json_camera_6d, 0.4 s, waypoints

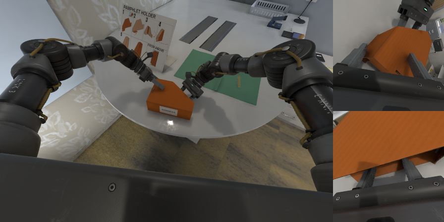R 77 -58 697, -64 67 38, -49 -73 47, 61. L -32 -149 695, 75 52 40, 15 45 -88, 95. Base. Head 6 57. Camera 1621, 0 -54 -84
{"right": {"position": [0.077, -0.058, 0.697], "rotation": [-0.595, -0.111, -0.796, -0.492, -0.732, 0.471], "gripper": 0.061}, "left": {"position": [-0.032, -0.149, 0.695], "rotation": [0.639, -0.723, -0.263, 0.155, 0.455, -0.877], "gripper": 0.095}, "base": [0.000, 0.000, 0.000], "head": [0.108, 0.998]}

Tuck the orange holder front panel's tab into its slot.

{"right": {"position": [0.077, -0.049, 0.710], "rotation": [-0.610, -0.102, -0.786, -0.489, -0.731, 0.475], "gripper": 0.061}, "left": {"position": [-0.031, -0.145, 0.700], "rotation": [0.631, -0.745, -0.218, 0.183, 0.416, -0.891], "gripper": 0.095}, "base": [0.000, 0.000, 0.000], "head": [0.111, 0.997]}
